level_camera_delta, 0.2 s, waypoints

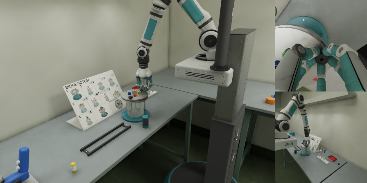R 25 492 1242, 0 100 0, 69 0 -72, 22, tips 0 -17 147, 17 -5 146, 12 16 147, -11 16 146, -17 -5 147. Base. Camera 673, -1 38 92, 100 4 0

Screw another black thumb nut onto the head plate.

R500501499500554500486t501511494i483505490m487485489r511487491l515505491 B500500500
